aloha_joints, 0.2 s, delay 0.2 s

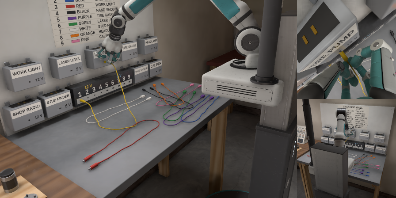R joints -19 32 90 -24 32 -139, 736 183 239, 50 -5 -86, -86 7 -50, 17, tips 0 28 100, 26 -8 108, 10 5 144, -8 5 141, -26 -9 108. Torso joints 752. Base. Camera -284 1068 526, 60 -71 -36, -77 -63 -5
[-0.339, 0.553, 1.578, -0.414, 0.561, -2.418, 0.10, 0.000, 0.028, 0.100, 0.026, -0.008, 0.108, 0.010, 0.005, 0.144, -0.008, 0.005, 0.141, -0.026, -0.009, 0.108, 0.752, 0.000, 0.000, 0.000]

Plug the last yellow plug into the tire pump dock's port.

[-0.336, 0.566, 1.554, -0.408, 0.567, -2.427, 0.01, 0.000, 0.028, 0.100, 0.026, -0.008, 0.108, 0.000, 0.001, 0.139, 0.000, 0.000, 0.135, -0.026, -0.009, 0.108, 0.752, 0.000, 0.000, 0.000]
